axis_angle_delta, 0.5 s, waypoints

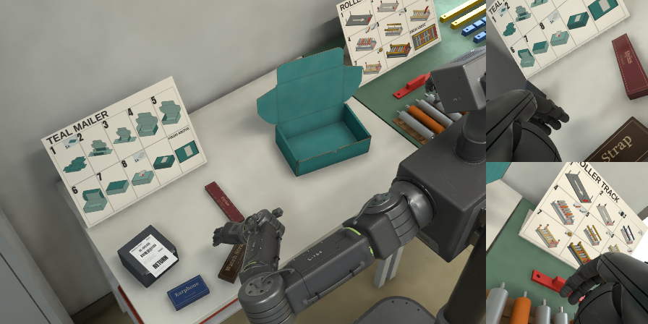R 400 -408 138, 16 -7 -98, 90 -39 18, 35, tips 13 16 105, 17 63 105, 4 63 105, -11 64 103, -23 65 92. L 403 377 82, 6 -1 -100, -92 -38 -5, 74, tips 12 4 105, 18 -83 106, 4 -83 105, -11 -83 102, -24 -83 88. Base. Camera -296 824 1391, 53 -37 -76, -62 -78 -5

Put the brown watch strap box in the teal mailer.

right position: 0.0 0.0 0.0; gripper: 3.4; thumb: 0.0 0.0 0.0; index: 0.0 -0.1 0.0; middle: 0.0 -0.1 0.0; ring: 0.0 0.0 0.0; little: 0.0 0.0 0.0
left position: 0.1 -0.1 -1.6; rotation: 0.11 0.66 0.74 5.2; gripper: 7.4; thumb: 0.0 -0.2 0.0; index: 0.0 0.1 0.0; middle: 0.0 0.1 0.0; ring: 0.0 0.1 0.0; little: 0.0 0.1 0.0
base: 0.0 0.0 0.0
